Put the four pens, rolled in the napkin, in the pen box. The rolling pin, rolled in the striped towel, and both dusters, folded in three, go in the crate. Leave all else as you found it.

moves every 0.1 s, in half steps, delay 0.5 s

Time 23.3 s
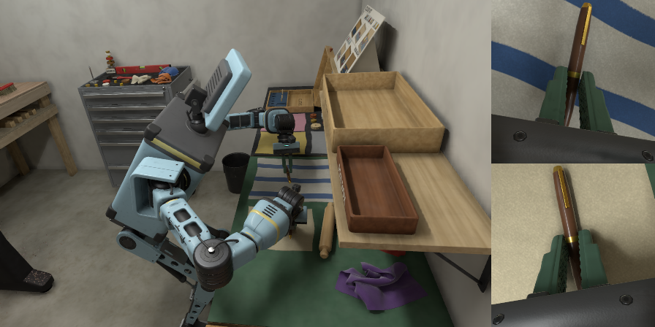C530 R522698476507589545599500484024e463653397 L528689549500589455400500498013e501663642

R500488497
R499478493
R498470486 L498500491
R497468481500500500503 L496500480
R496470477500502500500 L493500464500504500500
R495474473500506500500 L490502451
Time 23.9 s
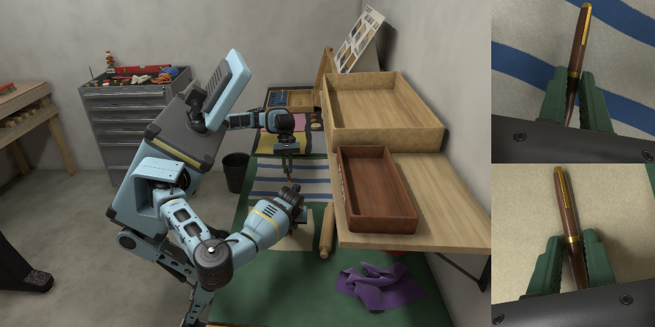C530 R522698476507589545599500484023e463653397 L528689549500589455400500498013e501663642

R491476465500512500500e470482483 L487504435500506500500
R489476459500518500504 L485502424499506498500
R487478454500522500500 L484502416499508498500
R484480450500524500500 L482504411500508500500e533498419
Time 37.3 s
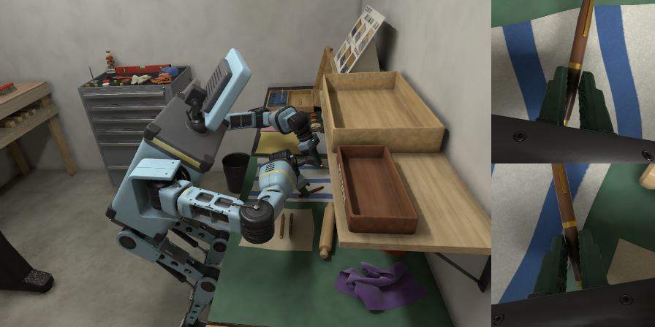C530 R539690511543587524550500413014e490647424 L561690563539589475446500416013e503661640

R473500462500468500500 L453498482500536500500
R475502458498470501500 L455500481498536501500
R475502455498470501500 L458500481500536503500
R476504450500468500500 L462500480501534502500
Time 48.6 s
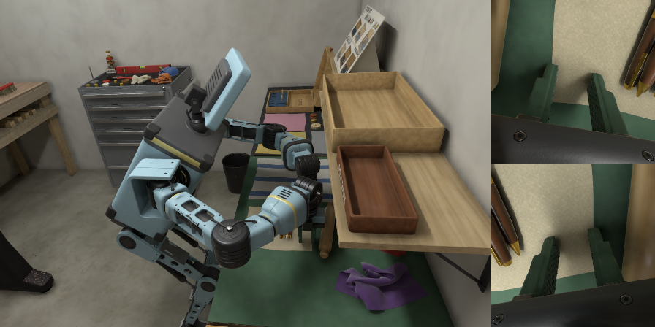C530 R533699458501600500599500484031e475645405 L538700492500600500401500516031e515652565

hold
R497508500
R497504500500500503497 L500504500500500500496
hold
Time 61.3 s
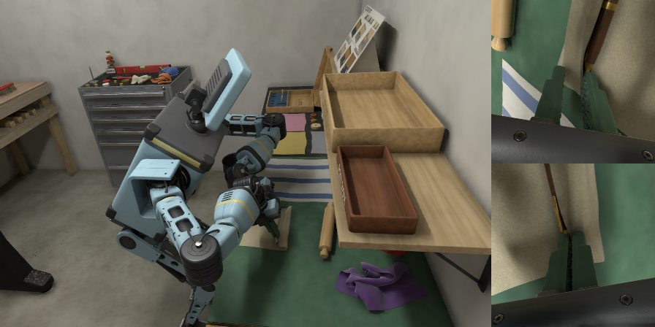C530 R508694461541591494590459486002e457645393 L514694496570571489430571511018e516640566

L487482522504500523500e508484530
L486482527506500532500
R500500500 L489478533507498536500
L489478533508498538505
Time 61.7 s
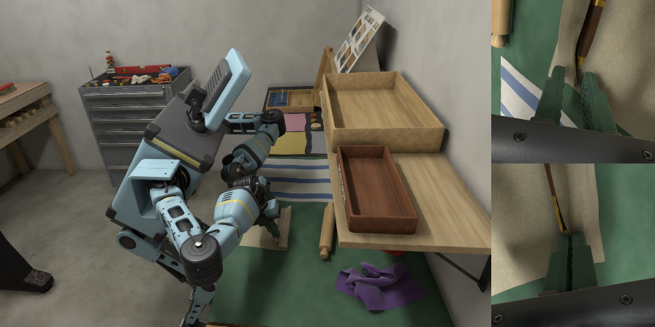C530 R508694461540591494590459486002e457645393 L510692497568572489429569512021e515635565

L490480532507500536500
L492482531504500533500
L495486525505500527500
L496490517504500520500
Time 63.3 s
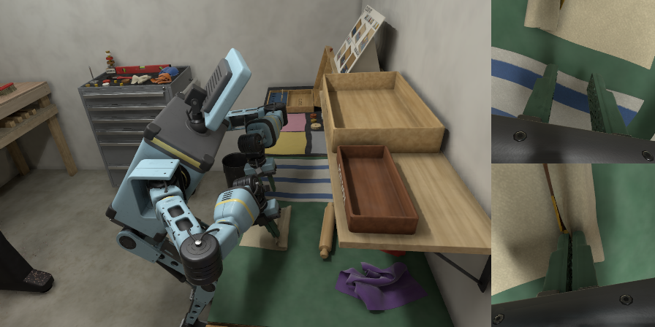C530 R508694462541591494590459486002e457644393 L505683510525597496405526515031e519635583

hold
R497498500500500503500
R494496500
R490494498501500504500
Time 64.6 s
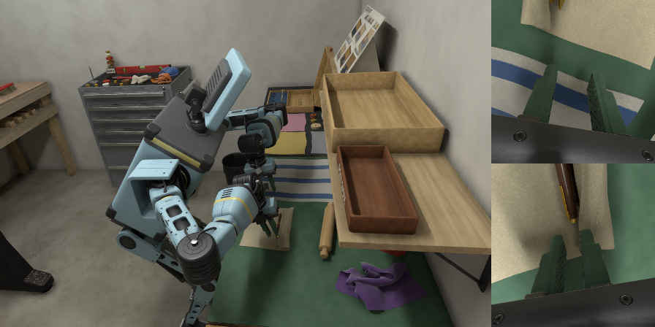C530 R504691461533594495593466486020e455642392 L505683510526597496405526515031e519635583

R485480495503500519500
R490486498502500512500
R496492498
R499496498500500503500
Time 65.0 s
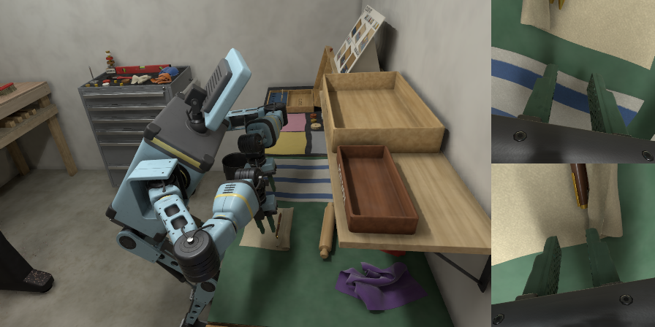C530 R500686459520598497597480485026e454639392 L505683510526597496405526515031e519635583

R500500500
hold
hold
hold
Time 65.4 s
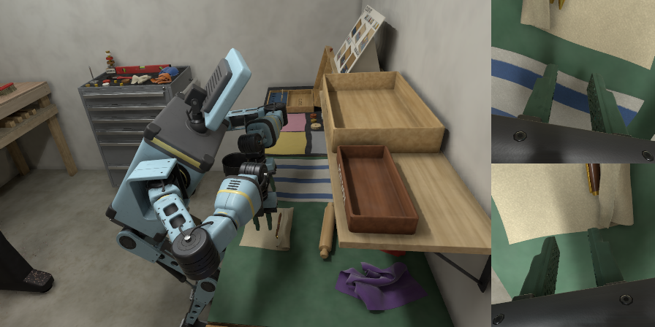C530 R497682458509600499598491485030e454638392 L505683510526597496405526515031e519635583

B497497500
B489491500
B481482500
L495498497 B475476499
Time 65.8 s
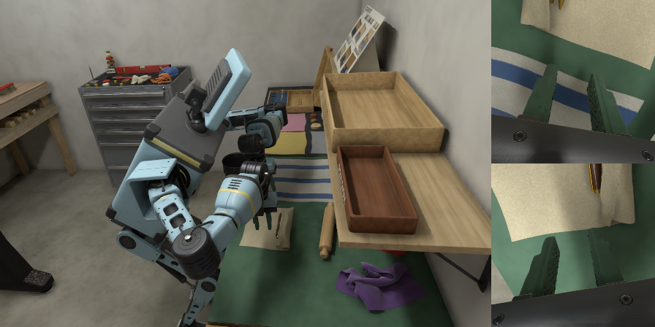C530 R497682458508600499598491485030e455638392 L505683510526597496405526515031e519635583

B474475499
B478479500
B487487500
hold
hold
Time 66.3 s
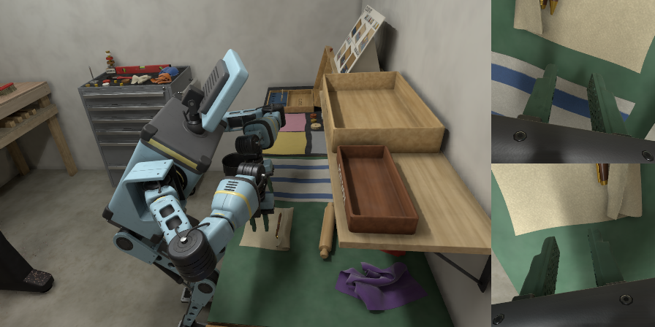C530 R491682454508600498598492485030e447638387 L499683506525597496405526515031e511635578

hold
hold
hold
hold
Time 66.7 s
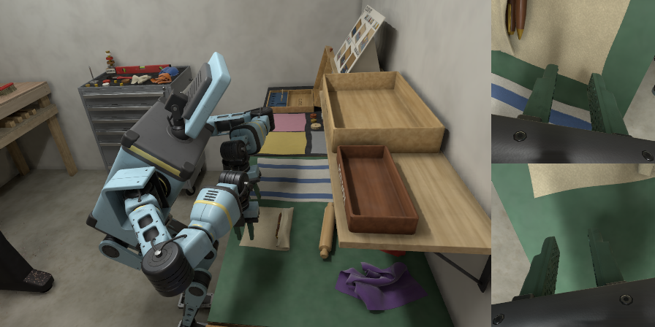C530 R481681447509600499598491484030e439638381 L489683499526597496405526516031e504635572

hold
R518502506499500496495 L518502500500500500494
R536502511499500493489 L538504502500500500489
R550506515498500491500 L555508503
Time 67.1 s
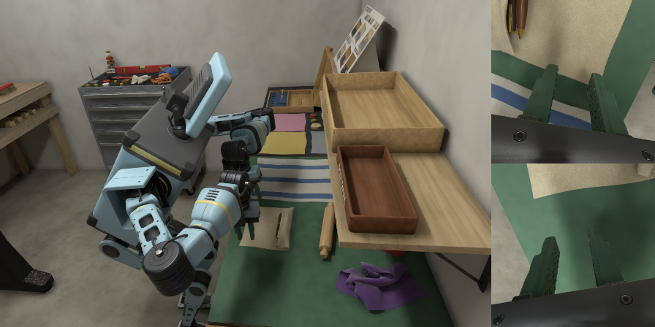C530 R482682448508600499598491484030e440638382 L491683499526597496405526515031e505635573

R555508516498500488495 L562510502500500500494
R558510516497500487500 L565512500
R561512516497500487495 L565514500500500500495
R558514516498500488500 L564516501
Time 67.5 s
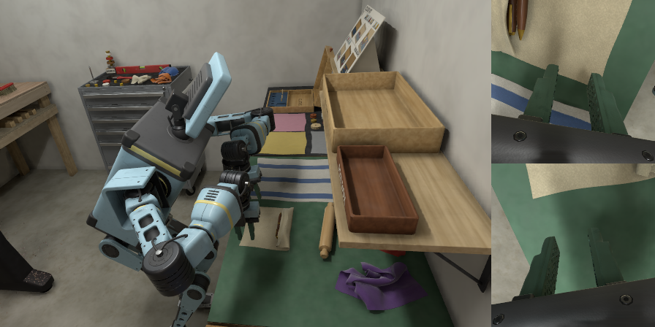C530 R485682448511599498598489484020e442638383 L493683499526597496405526516020e505636574

R553516516499500490500e527500519 L558516500
R542516509501500492500e518504511 L547518499
R531516505499500493500e513506510 L536518499e501506504
R521522503 L524524498
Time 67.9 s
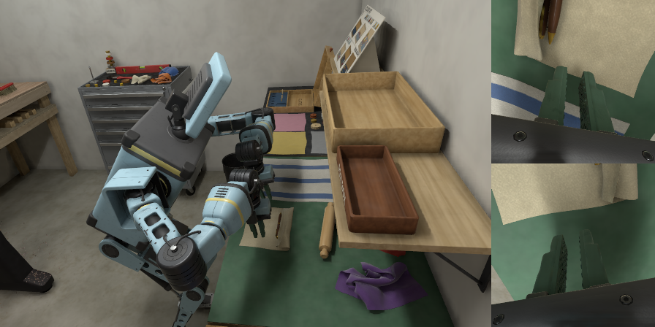C530 R496683452518598496597481485009e450640387 L506686500525597496405526516009e505638577

R515526503500500497503 L519522497499500498503
R510538499500500500503 L512534498500500500503
R509538498500500500495 L512532498500498500503
R507534499 L506530498500500500496
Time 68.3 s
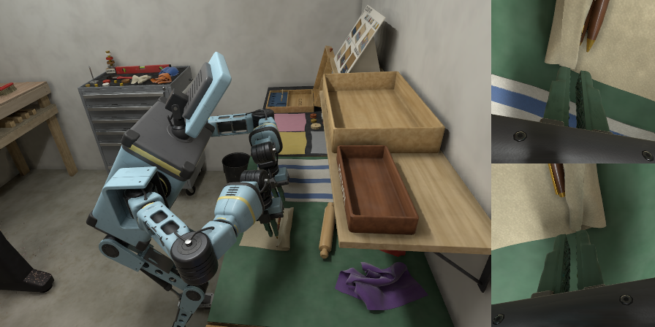C530 R507688455525597496596475485009e455641391 L518690500525597496405525516008e506641579

R503526500 L504522499
R500514500 L503512500
L500504500500500500497
L500500500
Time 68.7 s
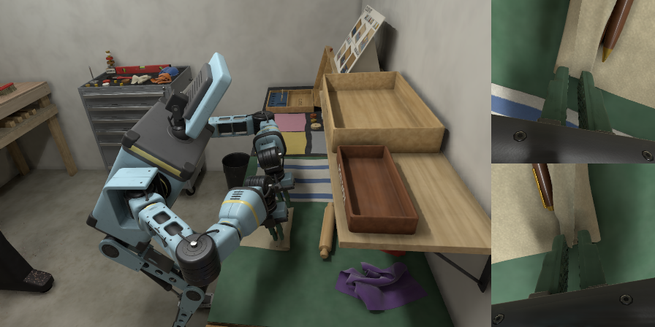C530 R510693455525597496595474485005e456644391 L521695500525597496405526515011e506644578

L500500500500500500507
hold
hold
R500502500 L500504500
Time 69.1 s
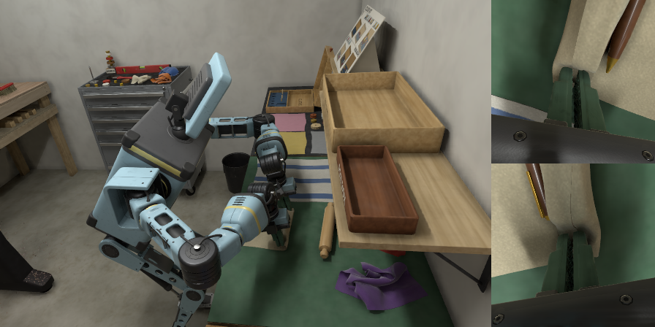C530 R511698455526597496595474485004e456646391 L522699499526597496405526516000e506645578

R500506500 L500506500
R498506501 L497506500
R496502501 L496506501
R493502501 L490506503
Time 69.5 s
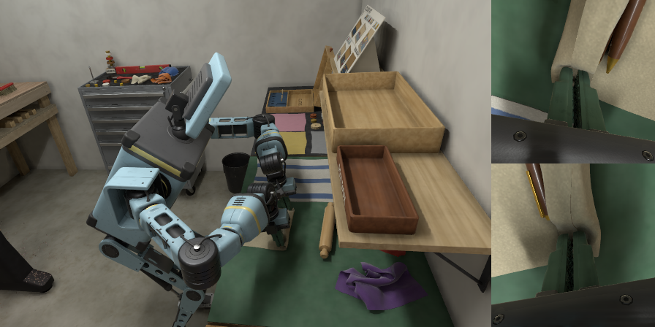C530 R511698455526597496595474485004e456646391 L522699499526597496405526516004e506645578

R490502501 L485506505
R487504500 L483506504
R486504502 L483506504
R486502502 L483506504
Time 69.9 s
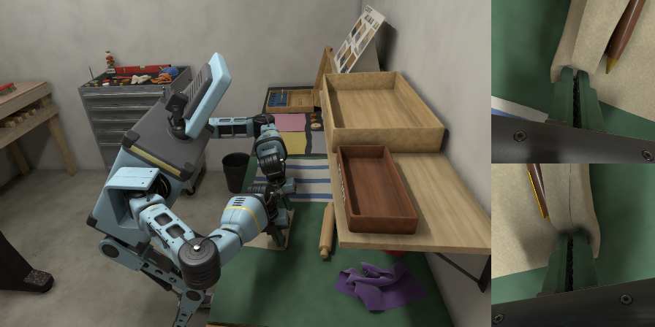C530 R510698455526597496595474485003e456646391 L522699499526596496405526515003e506646578

R486502502 L483506504
R489502499 L484506503
R492502499 L487506503
hold
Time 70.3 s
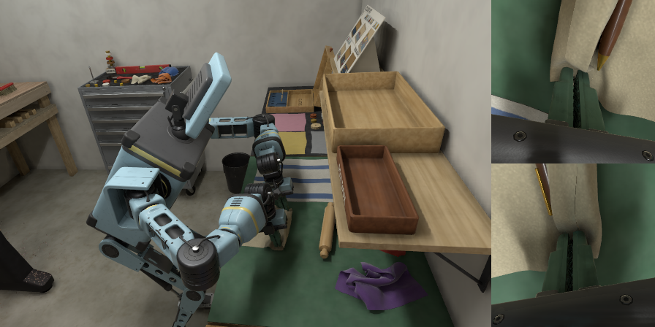C530 R508698455526596496595474485003e455646391 L519699500526596496405526515003e506646579

hold
hold
R503502500 L503506500
R510502499 L510506499
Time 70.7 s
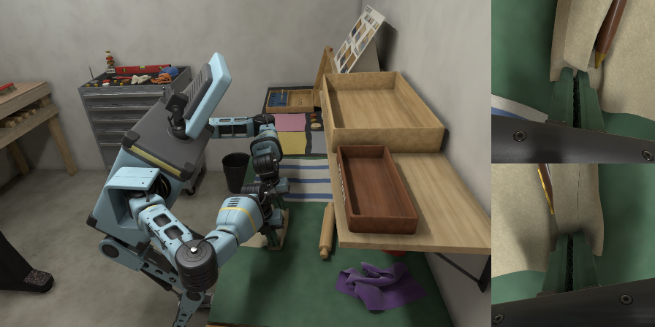C530 R505698455526596496595474485003e454646390 L516699501526596496405526515003e506646579

R514502498 L514506498
R517504499 L519506497e500496500
R517504499 L520506496e499494493
R517502496 L522506495
R517504496 L520506496
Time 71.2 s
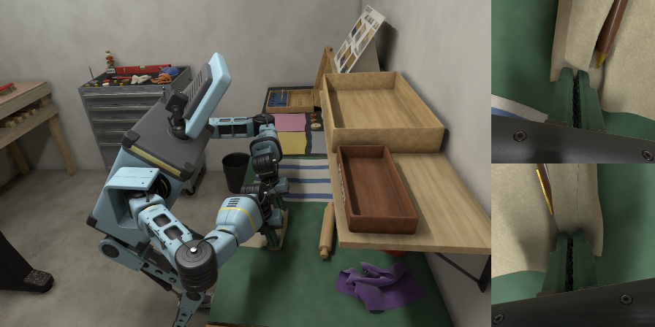C530 R506698455526597496595474485004e454646390 L516699500526597496405526516004e506646579

R514504498 L516506497
R510502499 L512504498
R509502498 L510504499
R506496498 L508496501
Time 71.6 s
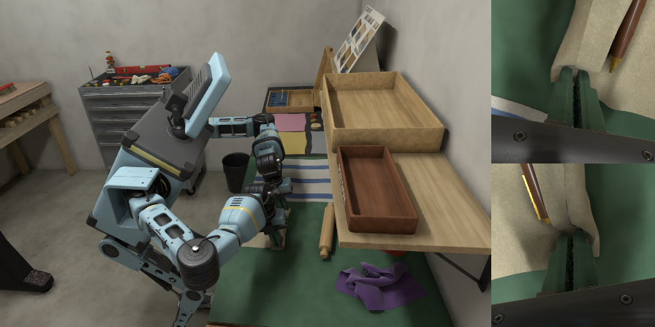C530 R509698455525597496595474485004e455646391 L520699500525597496405526516004e505645579

R503486497 L504488502
R500476494 L501480504
R498472491500500500512 L498476507500500500512
R495476488503500503500 L498476513498500504500
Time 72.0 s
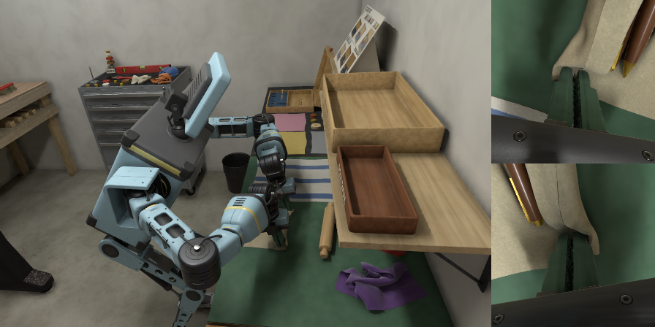C530 R511698455525597496595474485004e456646392 L523699499525597496405526516004e505645578

R493480485506500508519 L496480520498500510523
R487482479512498514500 L488484529496500517500
R484482475514498517511e476490484 L482484534493502522511
R482486473515498521500e476490484 L480484541491502523500
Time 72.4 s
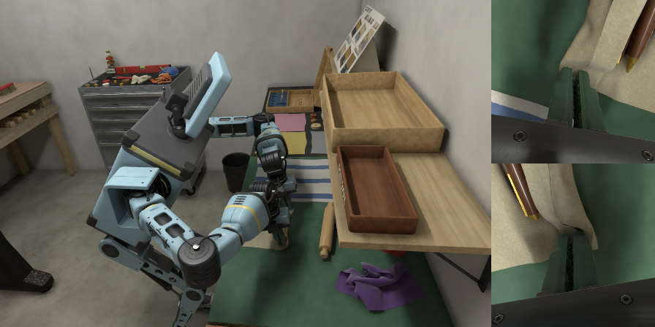C530 R511694454525597496595474485008e455645391 L523696500525597496405526515004e506643579

R482486476515498521511 L478486539492502525511
R485490479513500518500 L483492533493502522500
R486496483510500515500 L487496524494500518500
R492498491 L493496514498500510500
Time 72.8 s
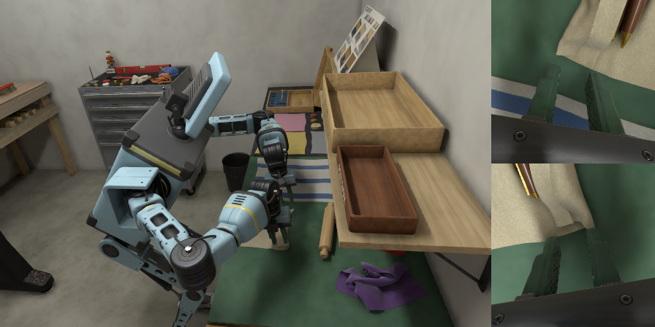C530 R509690449517599503597484484039e451643388 L520692506515599492402516515038e505644586

R497498497503500503500
hold
hold
R484502509497500500495 L482502497503500500496
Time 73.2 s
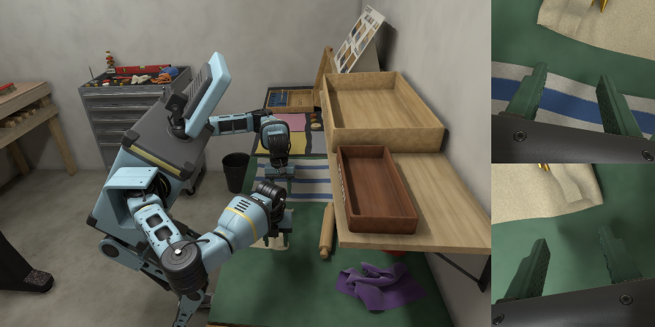C530 R505688445503599513599499484050e447643385 L517690513499599486401502516049e504646595

R466504519493500501491 L462504493507500499491
R453506525491500502500 L448506492509500498500e503490482
R448506528491500502495 L444508490509500498495e503490479
R445508531491500502500 L441510490509500498500e503494476
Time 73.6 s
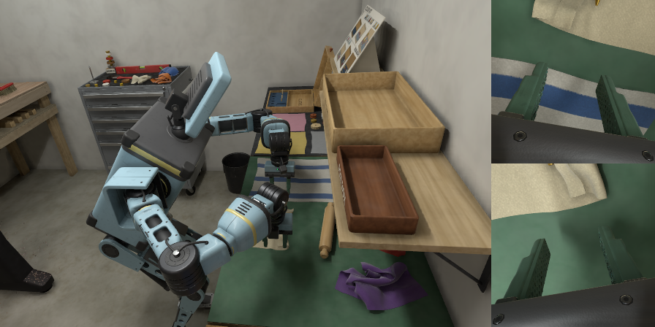C530 R505688444502599514599500484050e447643385 L516689513498599486401500516049e504646596

R444510532490500501495 L440510488510500499495
R445512531491500502500 L443512488510500499500
R451512529494498502495 L448512489507500499495
R463514524494498502500e513494510 L459514493504500499500
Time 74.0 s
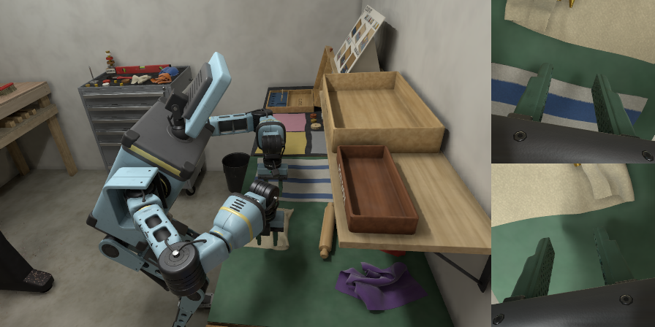C530 R496689449501600508599500484036e446643385 L506691512499600492401500516036e505644592

R473514521496500501500e513494510 L469514495504500499500
R482516518e511504507 L478516495
R486520514 L486520496
R492518509 L493518498
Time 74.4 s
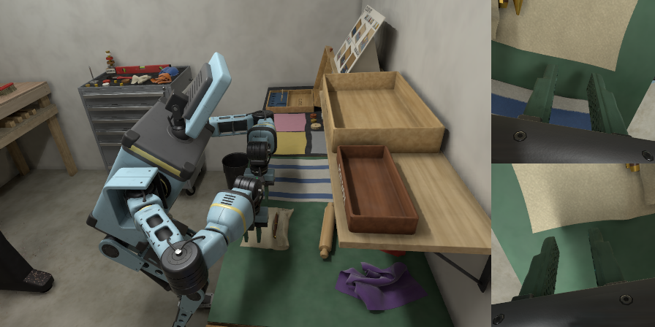C530 R485691456501600502599500484026e448643386 L494693509500600498401500516026e506644585

R495516507 L496516498
R498510504 L497510500
L499504498
hold
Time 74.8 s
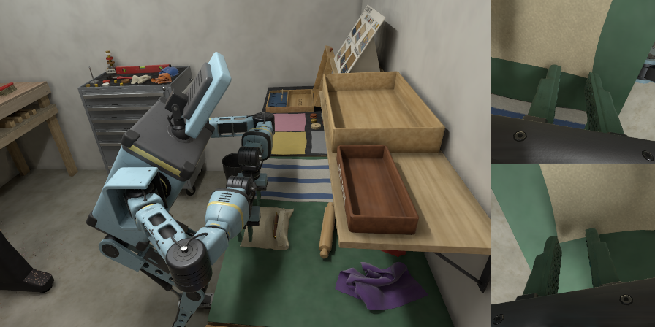C530 R480695459500600500599500484026e451643388 L489696508500600500401500516026e506646582

hold
R503506497 L500506500
R506510495 L500510500
R508512494 L502512499
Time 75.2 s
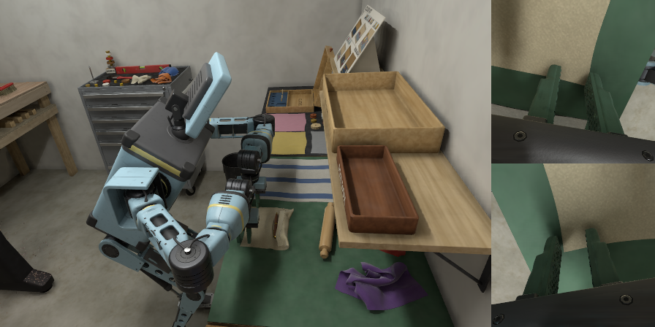C530 R479697460500600500599500484026e451644388 L488699507500600500401500516026e506647582

R506510495500500500496 L502510499500500500496
R505506496 L502508499
R506504498500500500496 L504508499500500500496
R506504498 L506508498
R506504498500500500497 L507508499500500500496
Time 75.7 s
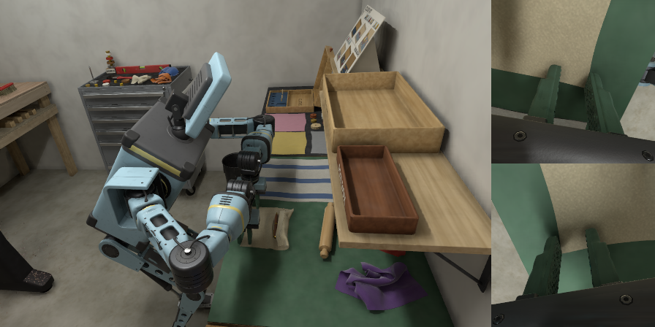C530 R480699460500600500599500485026e451645388 L488700507500600500401500516026e505648582

R506504498 L510508499
R507504499500500500493 L510508499502500499493
R509504498500500500493 L512508498502500499493
R509504498 L510508499
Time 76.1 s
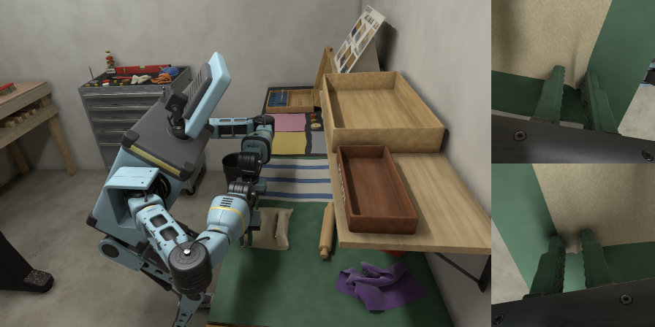C530 R481699459500600500599500484018e451646388 L488700507500600500401500516018e505648582

R509504498 L510508499
hold
hold
hold
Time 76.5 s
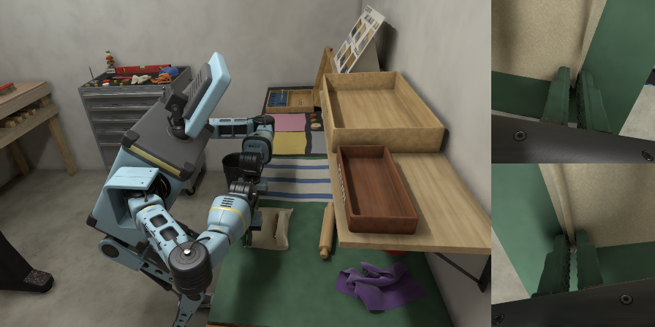C530 R482699459500600500599500485007e451646388 L490700507500600500401500516007e505648582

R503496500 L504500502
R504486499 L507492502
R509478498 L508480501500500500495
R509472498 L509472498
